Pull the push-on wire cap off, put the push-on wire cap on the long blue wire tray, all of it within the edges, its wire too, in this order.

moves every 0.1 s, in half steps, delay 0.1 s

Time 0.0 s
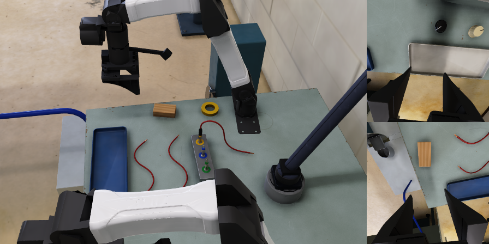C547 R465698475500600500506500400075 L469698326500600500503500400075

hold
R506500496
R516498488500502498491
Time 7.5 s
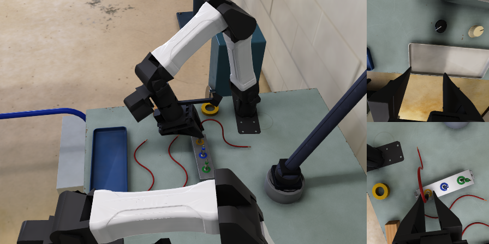C547 R512710438542591499489504401021 L469698326500600500503500400075

R502500500
hold
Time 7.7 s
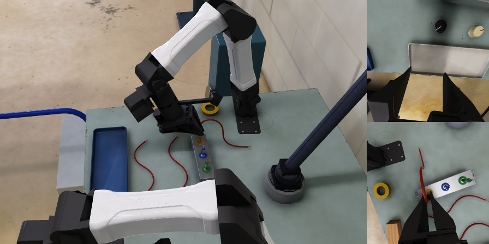C547 R513710439542591501490505401009 L469698326500600500503500400075

hold
hold
hold
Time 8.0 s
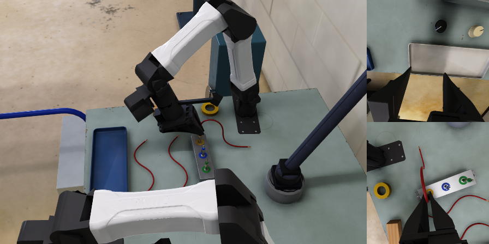C547 R513710439542591501490505401009 L469698326500600500503500400075

R500498492
R500494492
R500486492
R502478492
R502468492
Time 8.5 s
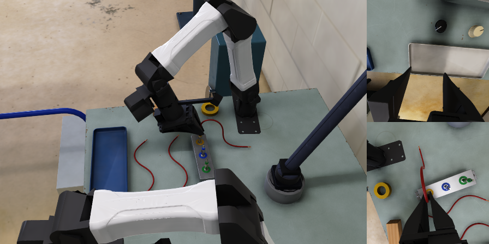C547 R513710439541591501490505401009 L469698326500600500503500400075

R502464494
R502468494496500500500
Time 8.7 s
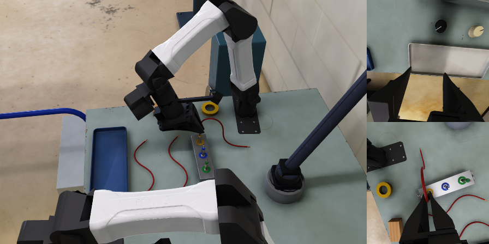C547 R512707439541591500490505401009 L469698326500600500503500400075

R500468494494496502500
R496468494492492508500
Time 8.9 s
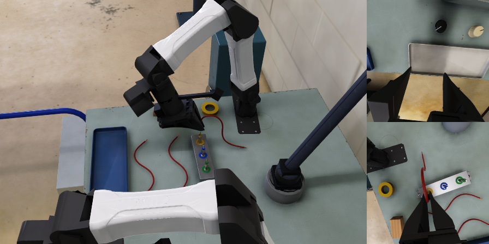C547 R512704439541591500491504401009 L469698326500600500503500400075

R492466492492486516500
R490466494492478522500
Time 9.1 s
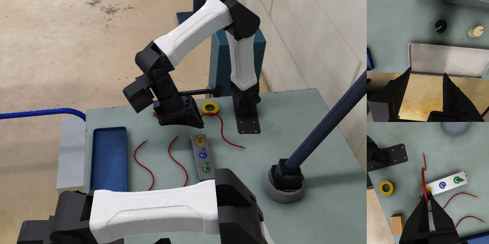C547 R512701438539592499493502400009 L469698326500600500503500400075

R488464494489472526500
R488464496489470528500
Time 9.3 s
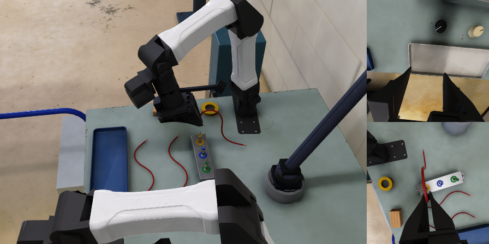C547 R511698438532595499499499400009 L469698326500600500503500400075

R488466498489472528500
R488468498489474526500
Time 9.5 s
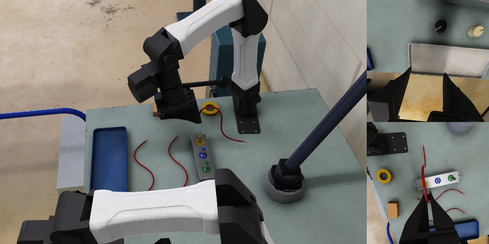C547 R510695437524597498509495401009 L469698326500600500503500400075

R488472496492478522500
R490478496494482516500
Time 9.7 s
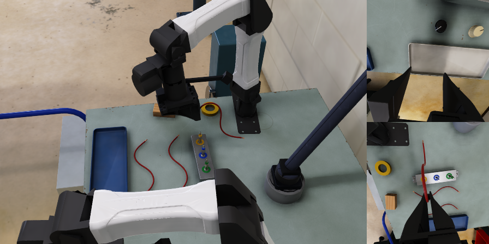C547 R508692437515599496518493402009 L469698326500600500503500400075

R494486498496488512500
R498492500
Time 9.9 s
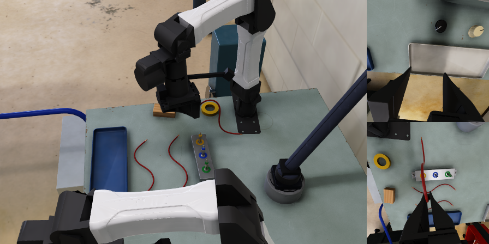C547 R507690436510599494524492403009 L469698326500600500503500400075

hold
hold
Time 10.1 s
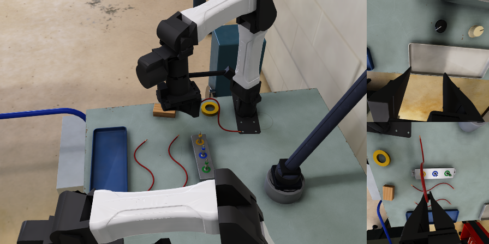C547 R507689436508599494527492404009 L469698326500600500503500400075

hold
hold
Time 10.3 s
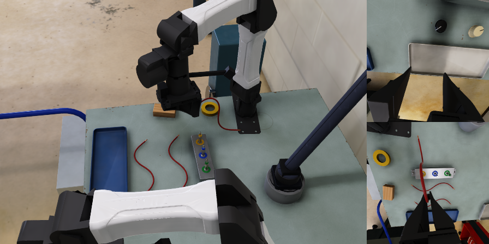C547 R507689436508599494527492404009 L469698326500600500503500400075

hold
hold
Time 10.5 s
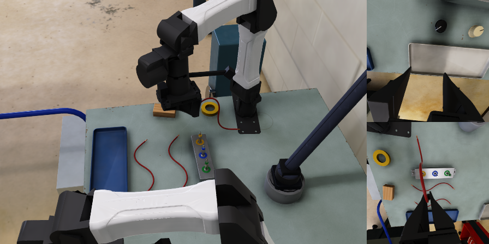C547 R507689436508599494527492404009 L469698326500600500503500400075

hold
hold
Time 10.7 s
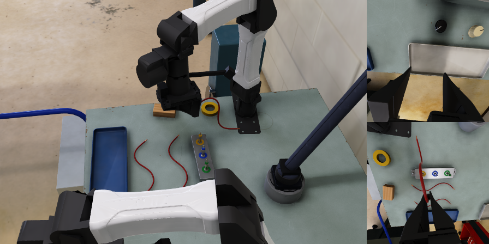C547 R507689436508599494527492404009 L469698326500600500503500400075

hold
hold
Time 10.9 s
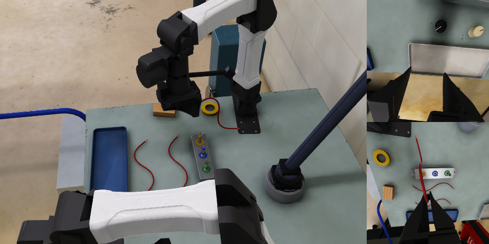C547 R507689436508599494527492404009 L469698326500600500503500400075

R498494500498498504500
R494488498498494506500
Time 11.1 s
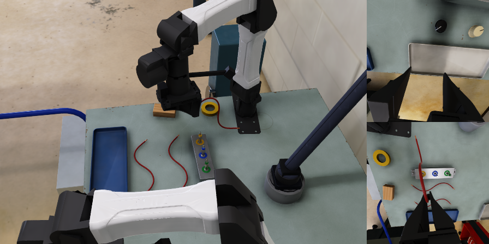C547 R507689436508599493527492404009 L469698326500600500503500400075

R488482494496488510500
R478476490496482514500
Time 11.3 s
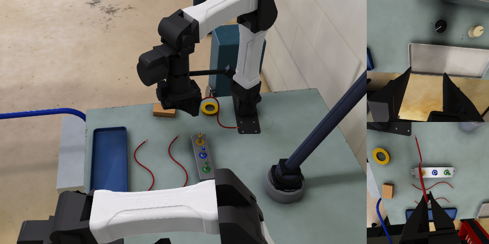C547 R507688436505600493529491405009 L469698326500600500503500400075

R468476485498474516500
R460476483500468518500
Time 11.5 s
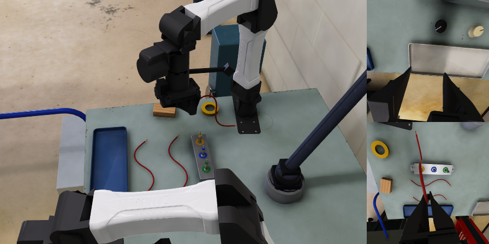C547 R504685435501600491535491407009 L469698326500600500503500400075

R456480483500464518500
R456482483502462518500
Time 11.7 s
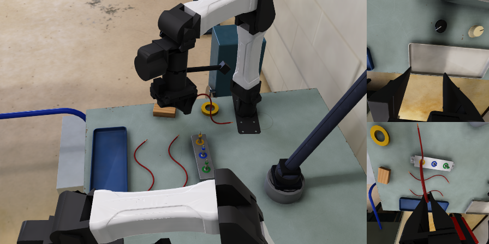C547 R500683433496600491546494411009 L469698326500600500503500400075

R452484481502462516500
R448488479504460516500
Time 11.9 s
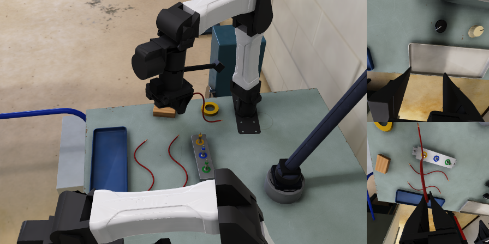C547 R496682431492599490556497417009 L469698326500600500503500400075

R442492477504460514500
R439496475504460512500
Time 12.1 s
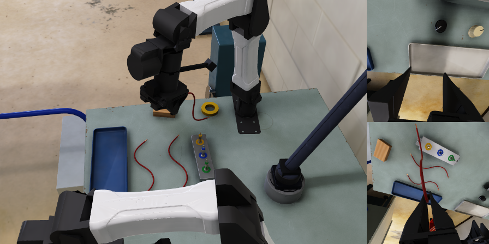C547 R492681429488599490566500425009 L469698326500600500503500400075

R435500473504460512500
R435506471504458510500
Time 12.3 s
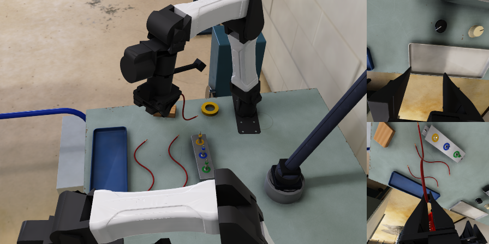C547 R486680427486598489575504434009 L469698326500600500503500400075

R433510473506458510500
R431512469506458510500
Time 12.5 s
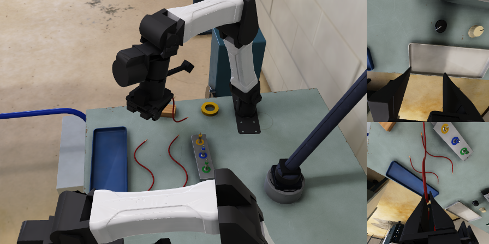C547 R480681424484598489583507445009 L469698326500600500503500400075

R431512471506460510500
R431514471506460510500
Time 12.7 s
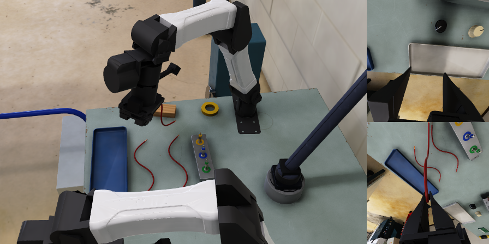C547 R473682421482598488589511457009 L469698326500600500503500400075

R431516471506460512500
R427520468506460512500
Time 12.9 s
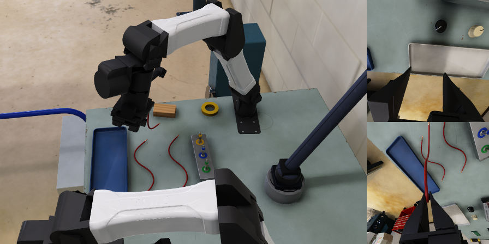C547 R467683419481597488594515469009 L469698326500600500503500400075

R423524468506458512500
R423530468506458512500
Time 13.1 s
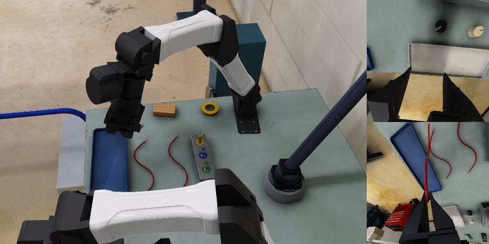C547 R460685416479597487596519481009 L469698326500600500503500400075

R429534471504462512500
R437538469500466512500
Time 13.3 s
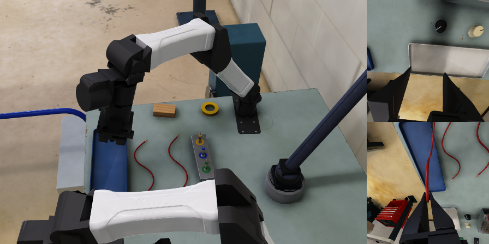C547 R453688413477596485597523495009 L469698326500600500503500400075

R451544471492470514500
R469552471486476516500
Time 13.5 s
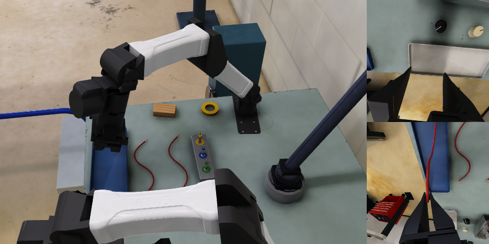C547 R448692410475595482596526505009 L469698326500600500503500400075

R483562470480482516500
R491566464474486517500
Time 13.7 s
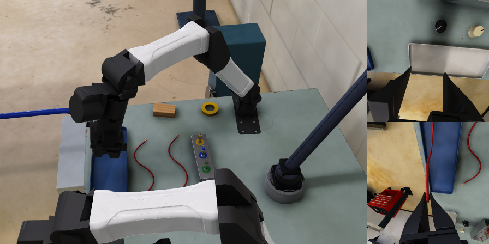C547 R445697407472593475594531510009 L469698326500600500503500400075

R497568458470488517500
R501568454470488517500
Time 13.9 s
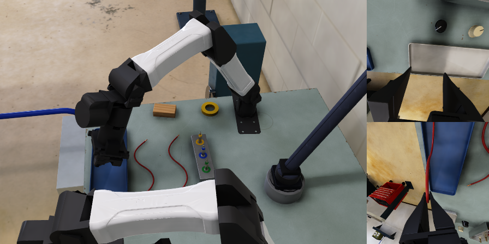C547 R445703403468588466592537511009 L469698326500600500503500400075

R503566452470488517500
R505562452472486517500
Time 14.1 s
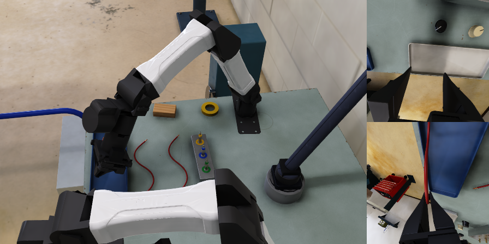C547 R445710399465583456590543510009 L469698326500600500503500400075

R503558456476488516500
R503552462482490512500
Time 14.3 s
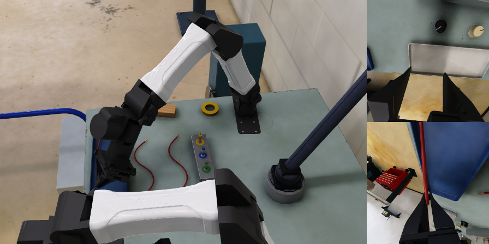C547 R445716395463576447587549510009 L469698326500600500503500400075

R503538470488492508500
R504524480492494506500
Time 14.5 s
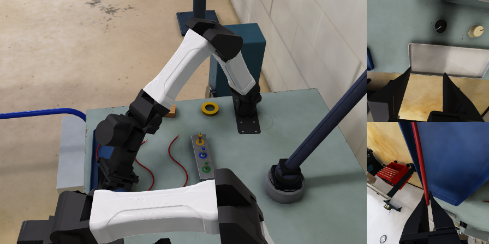C547 R445720391462572442585553509009 L469698326500600500503500400075

R502512488
hold
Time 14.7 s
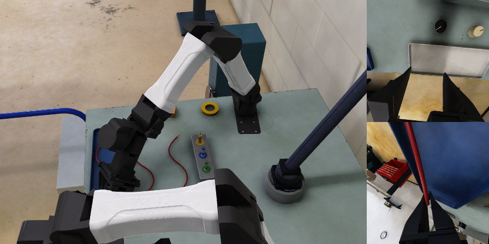C547 R446722390461570440584554509009 L469698326500600500503500400075

hold
hold
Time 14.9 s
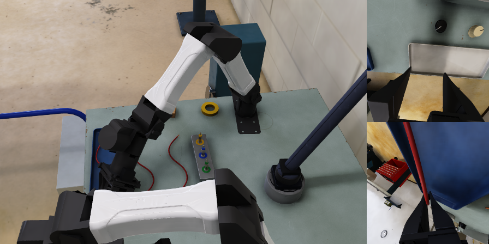C547 R446722389461570440583554509009 L469698326500600500503500400075

R500508498498500500500
R498512496496498502500
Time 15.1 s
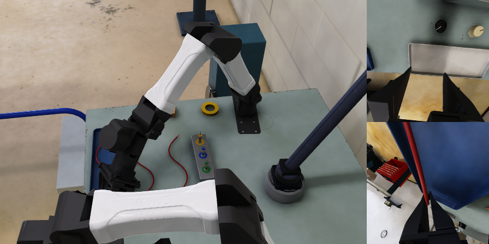C547 R445722389461570440583554509009 L469698326500600500503500400075

R496514494496498502500
R496512494496498504508
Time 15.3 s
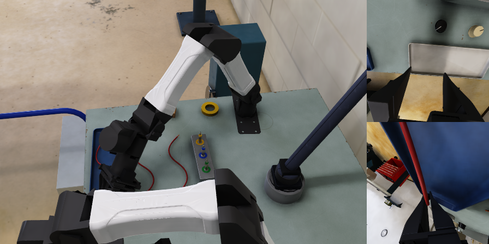C547 R445723389461569439583555509009 L469698326500600500503500400075

hold
hold
